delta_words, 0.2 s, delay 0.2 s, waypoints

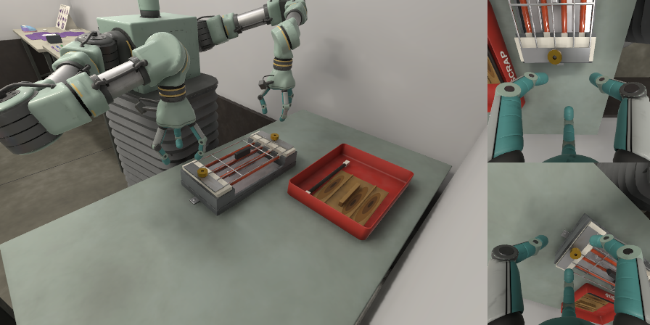R -153 366 554, 1 100 0, 67 -1 74, 73, tips 0 -45 147, 39 22 147, -39 23 147. L 131 365 826, 1 100 -1, -96 1 28, 73, tips 0 45 146, 38 -22 147, -39 -22 147. Base. Camera 525, 2 58 82, 100 -3 0

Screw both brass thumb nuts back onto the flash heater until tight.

R left 50 up 21 near 5 tipaway 0 open 1t500500500i501500500m500500500 L right 8 up 20 away 50 tipaway 0 open 1t500499500i500500500m499500500 B500500500
